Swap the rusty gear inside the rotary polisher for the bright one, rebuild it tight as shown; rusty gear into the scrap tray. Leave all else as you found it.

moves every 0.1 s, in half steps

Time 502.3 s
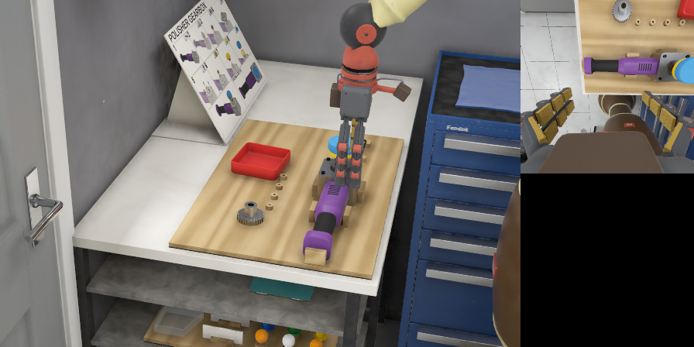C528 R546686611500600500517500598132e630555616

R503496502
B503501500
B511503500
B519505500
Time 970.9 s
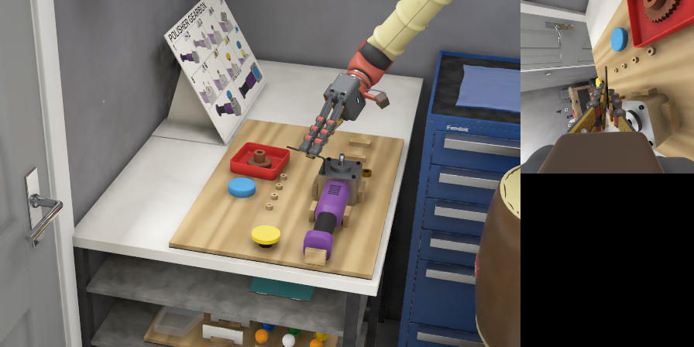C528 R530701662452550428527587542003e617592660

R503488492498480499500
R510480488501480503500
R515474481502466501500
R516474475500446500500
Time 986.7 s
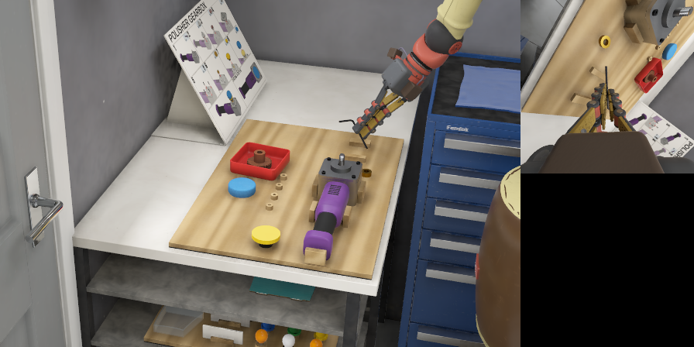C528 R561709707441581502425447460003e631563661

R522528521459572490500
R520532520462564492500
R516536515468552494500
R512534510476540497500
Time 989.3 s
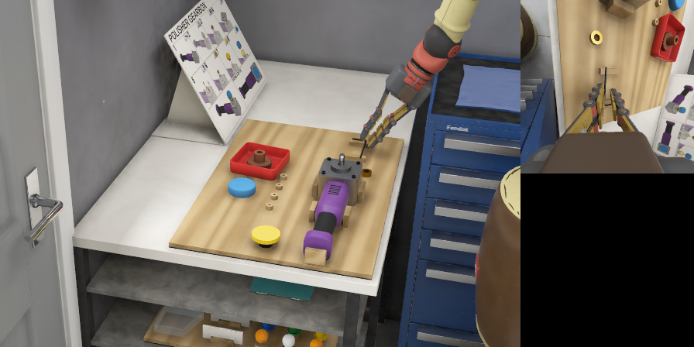C528 R567716710449586503414449505012e628564667

R498476477526434493500
R498484473529424492500
R495488471531416492500
R496490469533412493500
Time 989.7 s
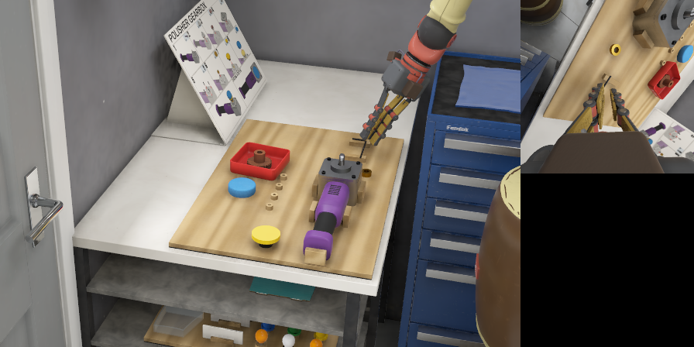C528 R566712705455589496422458453012e628562663

R496492469533410493500
R497494467531410492500
R499494468531408492500
R499496468529406492500
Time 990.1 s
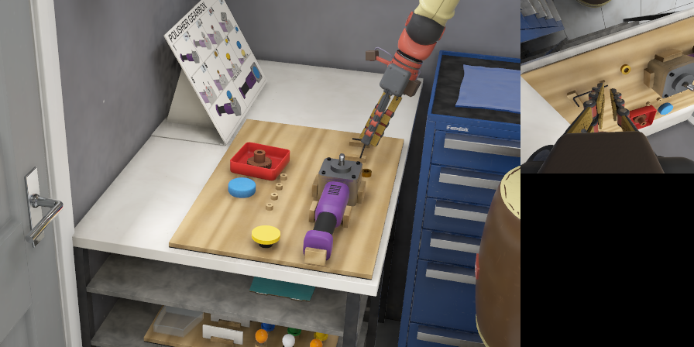C528 R565712699464593492467479408012e626561660

R497498467527404491500
R496498469527404491500
R497500467524402492500
R497500467524402492500
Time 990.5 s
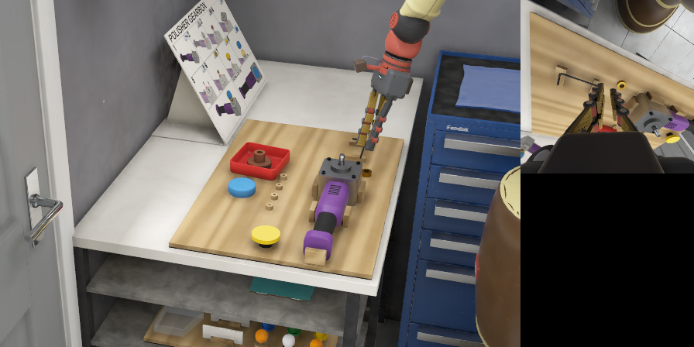C528 R564712693477597490533498405012e623560656

R499502468523400491500
R499502468521400490500
R499506468519402488500
R498510470517406487500
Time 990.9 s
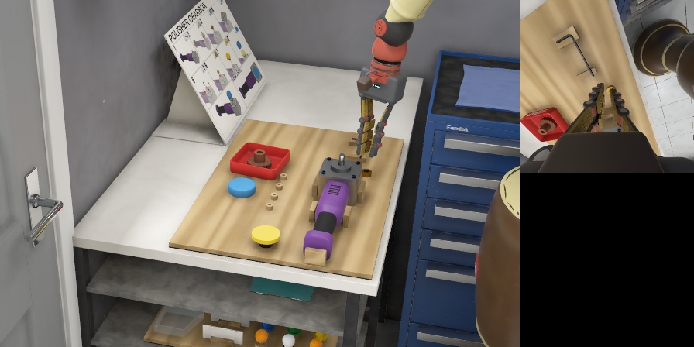C528 R564713687490599494586505449012e618561652

R499512476514420490500
R498514480511438490500
R501512487507458493500
R501508491503476495500
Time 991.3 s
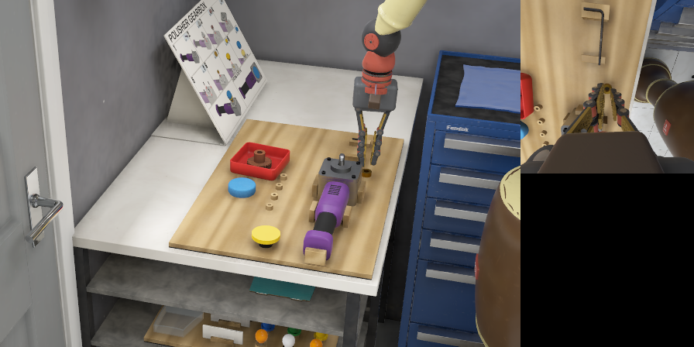C528 R563717683499600500600501494012e614562650

R502504497501490498500
R502500497
hold
hold
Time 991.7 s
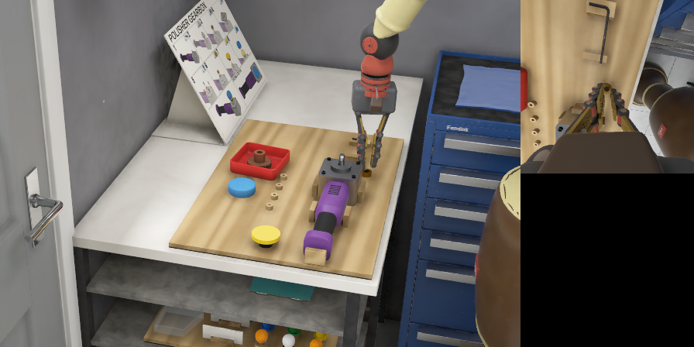C528 R563717683500600500600500499012e613563649

hold
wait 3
R502496501
hold
hold
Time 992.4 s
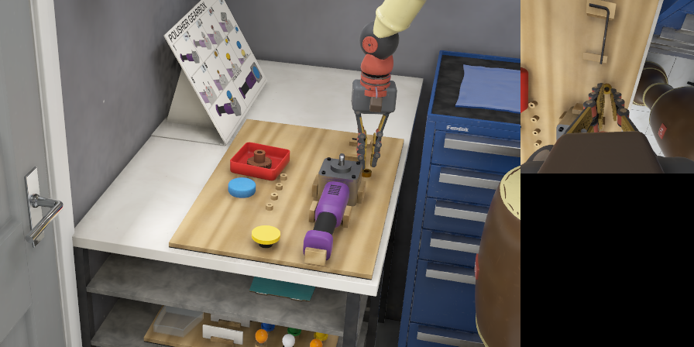C528 R563717683500600500600500498012e613563650

R503498499500498500500
hold
hold
R501496498500500500528
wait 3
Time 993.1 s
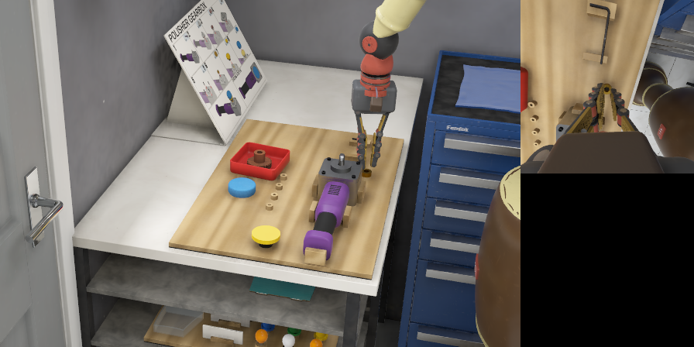C528 R563717683500600500600500499012e613563650

hold
hold
hold
hold
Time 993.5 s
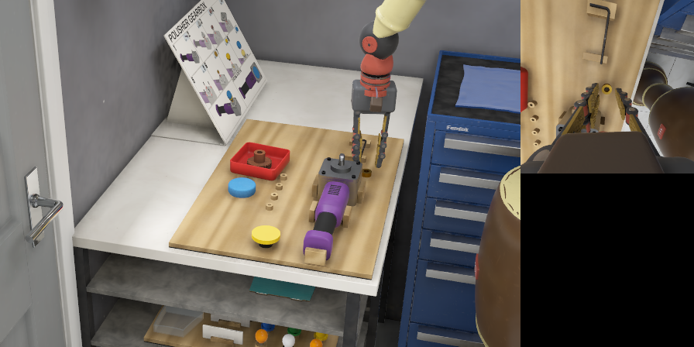C528 R563717683500600500600500499038e613563650

hold
hold
R501504498
R500518500
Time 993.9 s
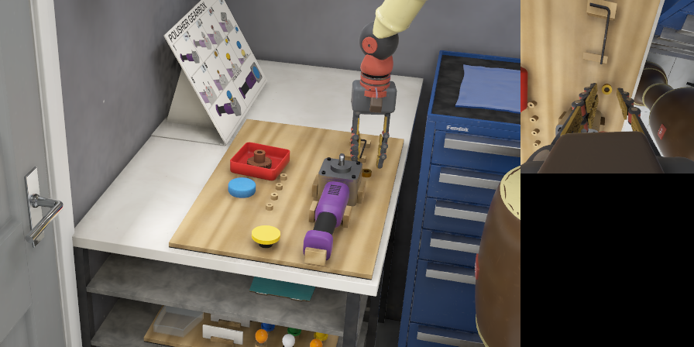C528 R563718683500600500600500499040e612563650

R502526501
R502524501
R501514498
hold
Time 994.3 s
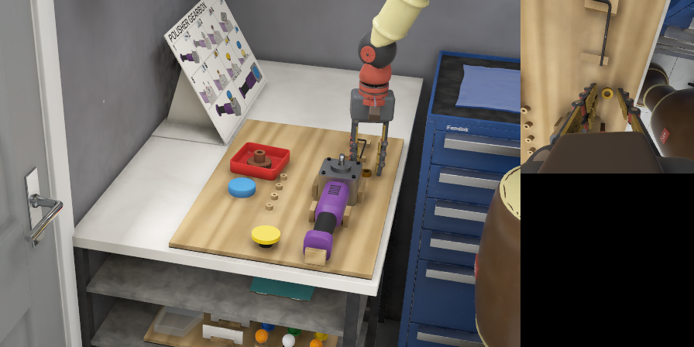C528 R563723684501600500600499499040e609566652

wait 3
R503496499500500500460
hold
hold
R501498498
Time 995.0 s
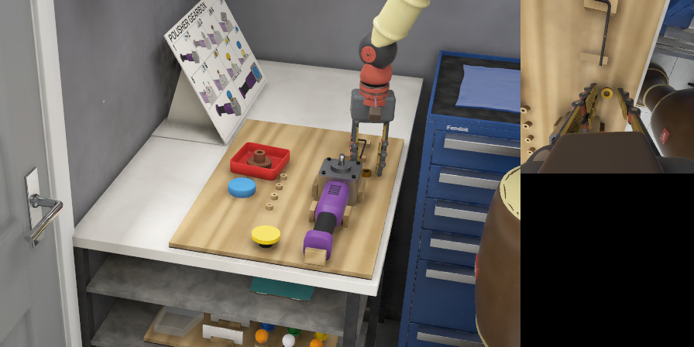C528 R563723684500600500600500499040e609566652

hold
hold
hold
hold
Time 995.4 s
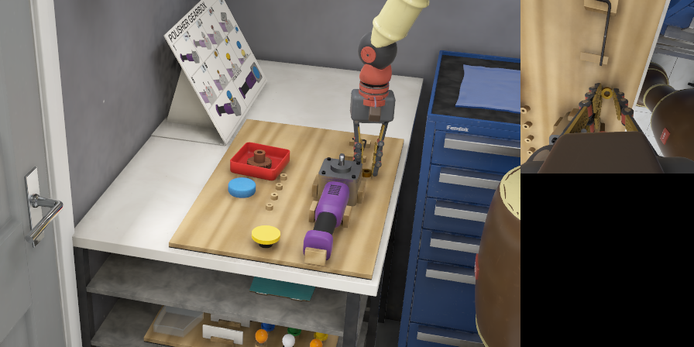C528 R563723684500600500600500499023e609566652

hold
hold
hold
hold
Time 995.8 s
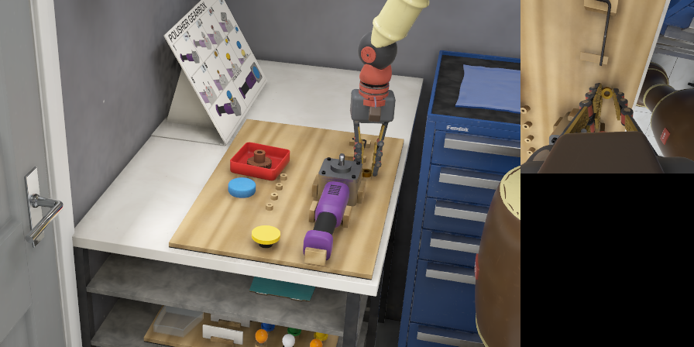C528 R563723684500600500600500499022e609566652

R501494498
R501488498
R500476496502496501500
R496454491500488500500
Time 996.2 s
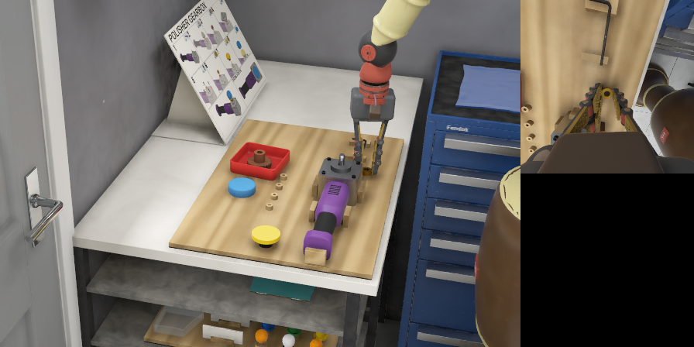C528 R563721684500600500600500500021e610565651

R491432485500480500500
R483412475500464500500
R474404462500446500500
R465406451500428500500
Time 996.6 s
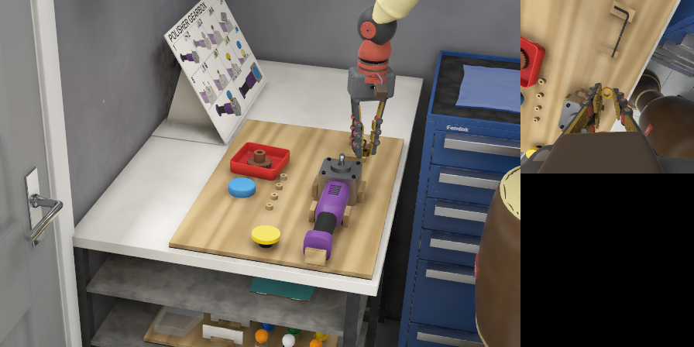C528 R560706679500600501597500524021e618557643

R458416443498416499500
R456438439498410499500
R458460440498410499500
R465486447498420499500
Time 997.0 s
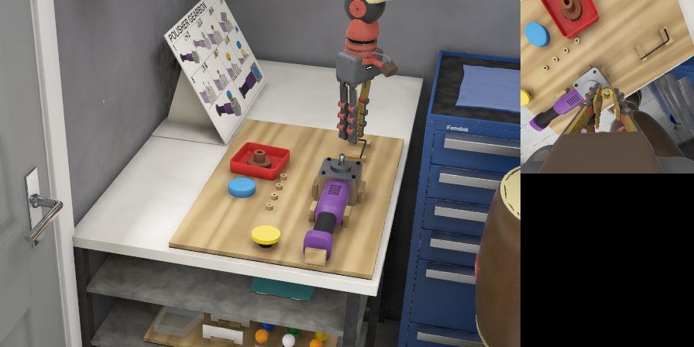C528 R551693667500600501566499575021e622554635

R470504457497434501500e472504492
R481518471497456501500e469508504
R491522485499474502500e472510503
R498518492e481510504
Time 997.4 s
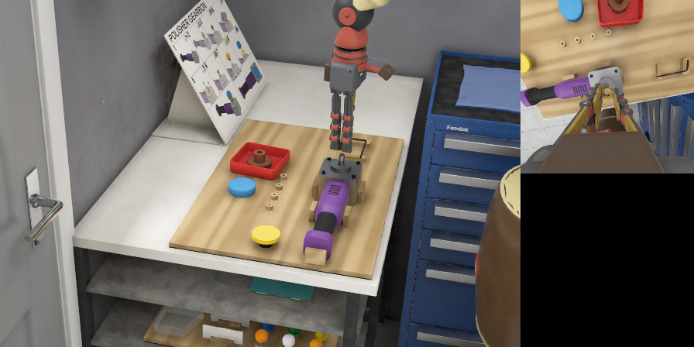C528 R547696661501600500537500593021e617555634

R502508497499496502500e486506503
R503502499
hold
R502498501
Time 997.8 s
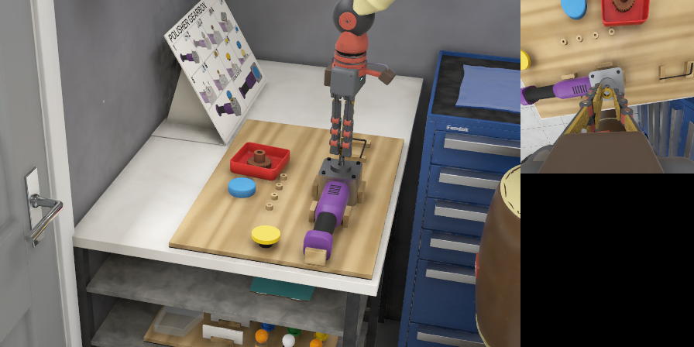C528 R547697660500600500535500594021e616555634

hold
hold
hold
R502502501
R503506502
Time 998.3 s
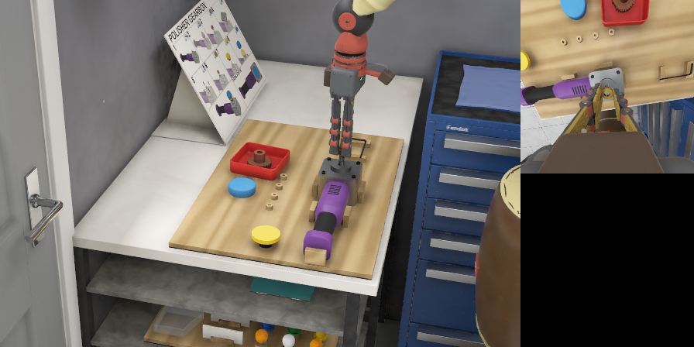C528 R546698660500600500535500593021e616555634

R503508502
R502506501
R503504499
hold
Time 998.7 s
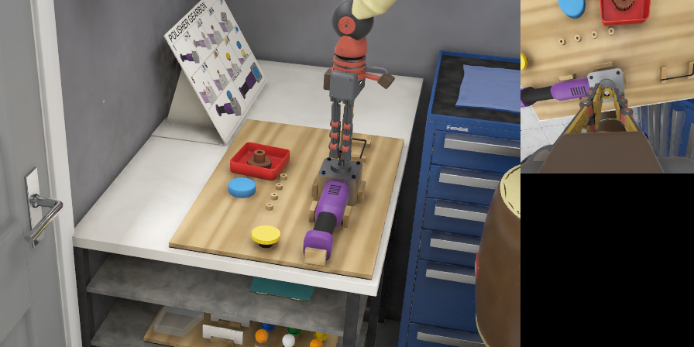C528 R547700660500600500536500593021e615556635

hold
hold
R502504501
R502514501
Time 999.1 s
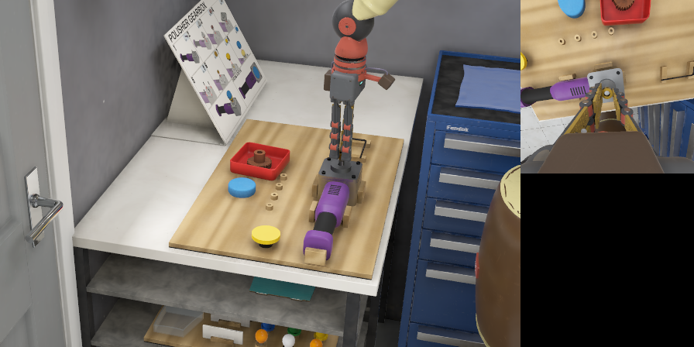C528 R547700660500600500535500593021e615556635

R503516499
R501510498
R503504499
hold
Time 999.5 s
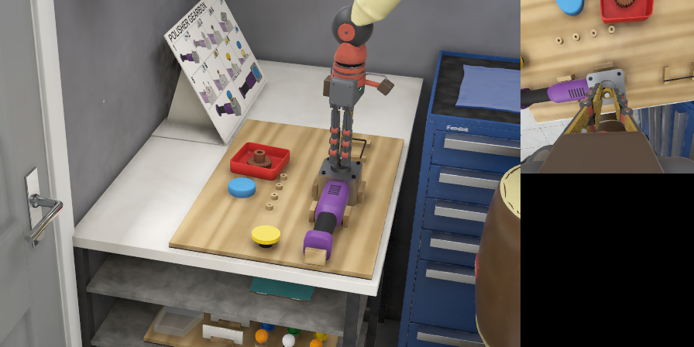C528 R547703660500600500535500593021e613557635

hold
hold
R503504499
R503508499
R503508499
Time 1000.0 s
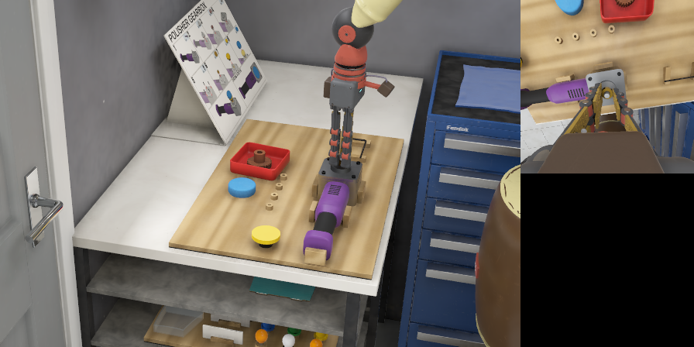C528 R547704660500600500536500593021e612558636

hold
hold
R502498501500500500510
hold
hold
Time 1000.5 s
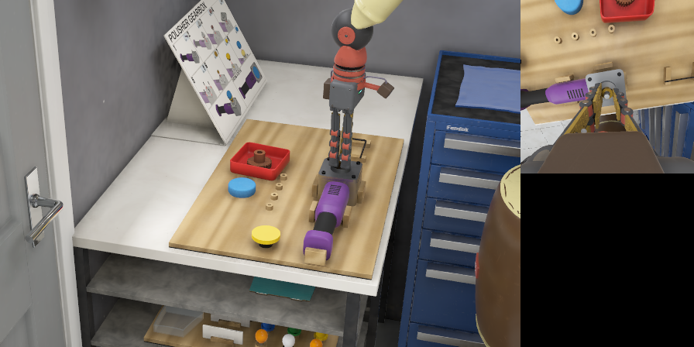C528 R547704660500600500535500593023e612558636

hold
R503498499
hold
R503494499
R500486500
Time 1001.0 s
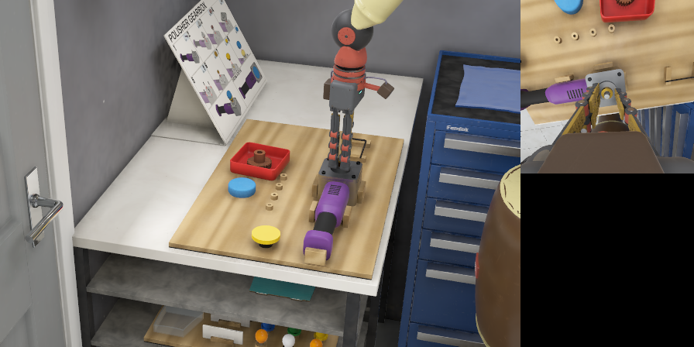C528 R547705660500600500536500593032e612558636

R499472497500498500500
R495458492500494500500
R486446481500484500500
R474442467500474500500
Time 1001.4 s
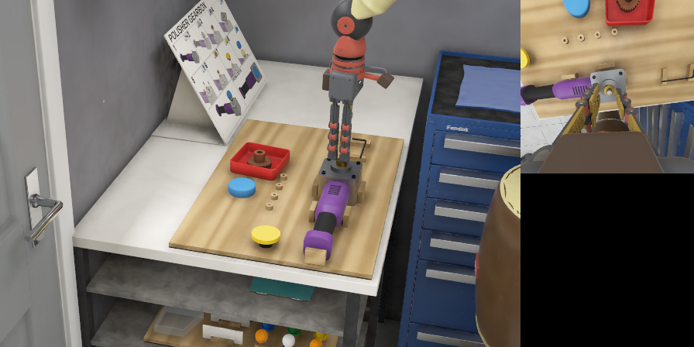C528 R545697659500600500531500595032e616555633

R461450449500460500500
R447466431500446500500
R437486417500434500500
R432506409500428500500
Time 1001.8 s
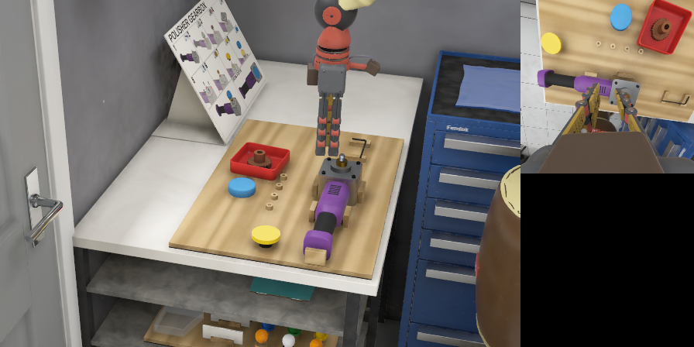C528 R535690646500600501496499600032e614555628

R432520409499426502500
R432532409497428501500
R434540413497430501500
R437548417497430501500
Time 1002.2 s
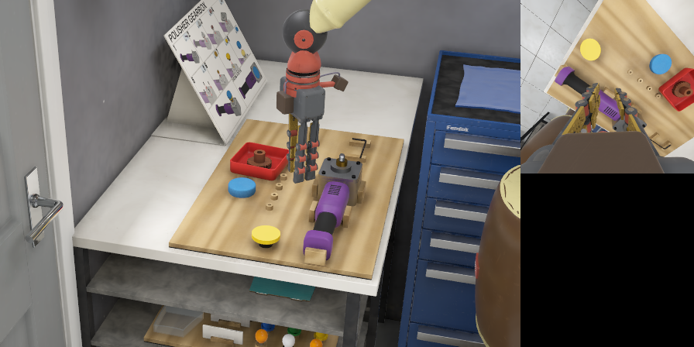C528 R520696627501600501448500585032e601561621

R442552423499436502500
R449556432499444502500
R459554445498454503500
R471546463498466503500
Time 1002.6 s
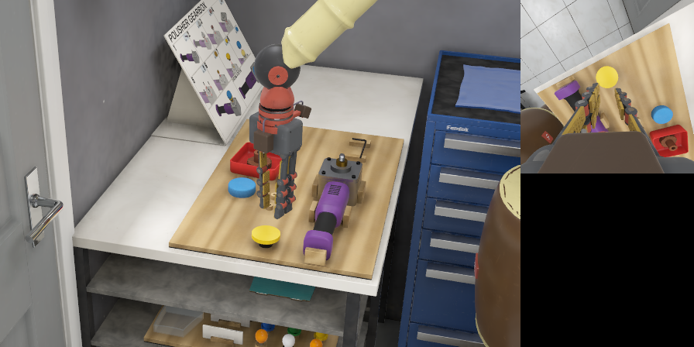C528 R509708612501600501418500558032e589570615

R483534478498480503500
R494520491499490502500
R498508499499496502500
R502502501
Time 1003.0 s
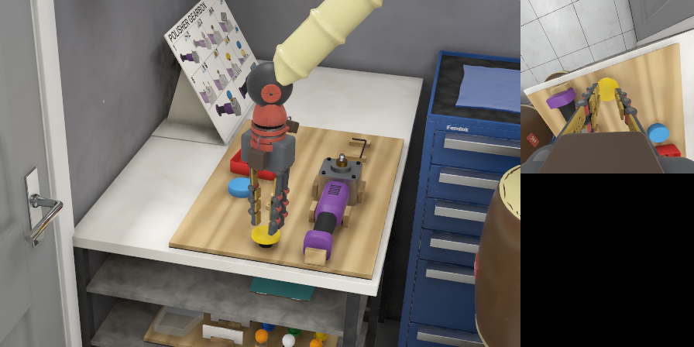C528 R507713609500600501413500549032e585574614

hold
hold
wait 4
R502496504
hold
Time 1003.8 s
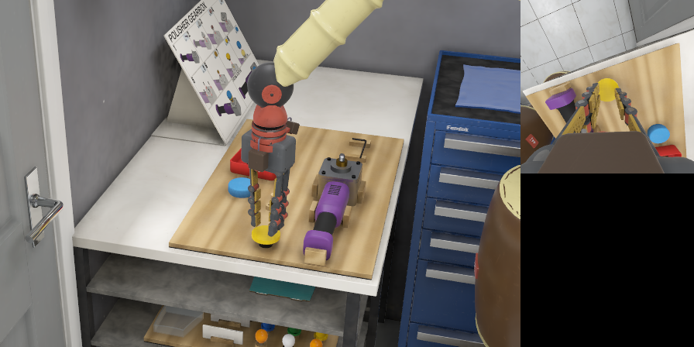C528 R506713609500600500413500549032e585574614

R502496504
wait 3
R503496502500500500540
hold
hold
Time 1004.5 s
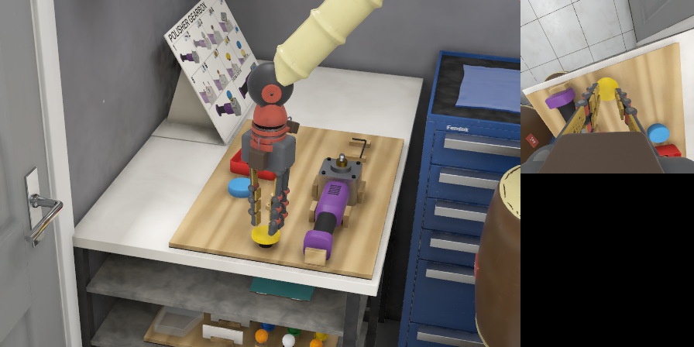C528 R507713610500600500413500549033e585574614

hold
hold
hold
hold
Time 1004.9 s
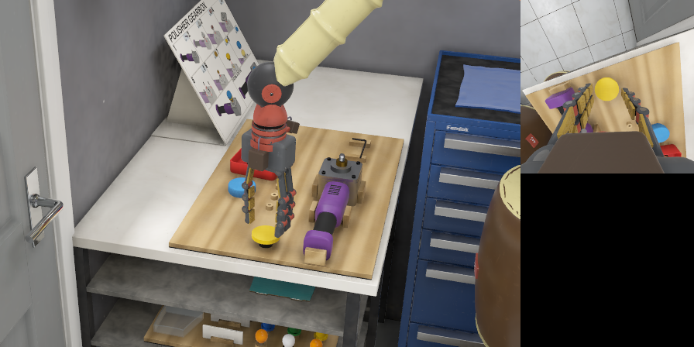C528 R507713610500600500413500549064e585574614

hold
hold
hold
R503506502
R503520502
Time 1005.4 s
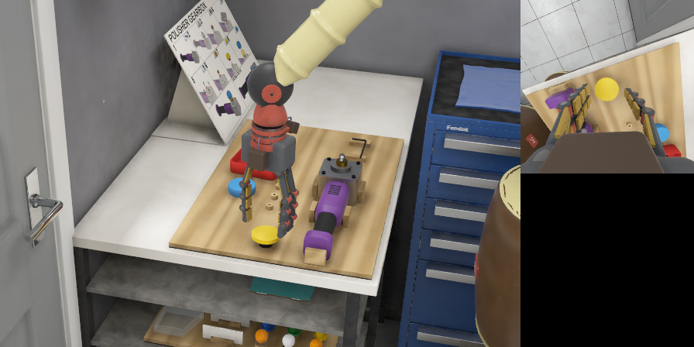C528 R507714610500600500413500549072e584574614

R504530500
R503526502
R502516501
R503506502
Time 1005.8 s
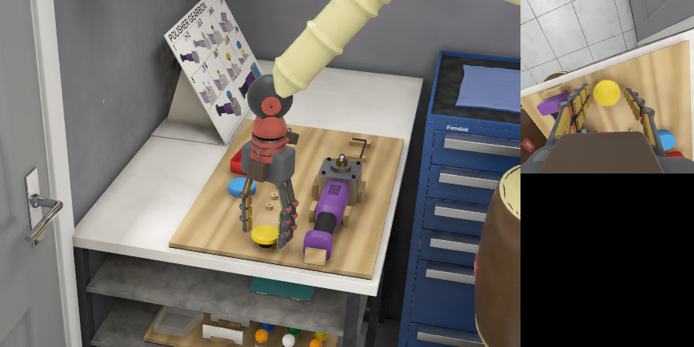C528 R507720610500600500413500549072e582577614

hold
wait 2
R502496501500500500470
hold
hold
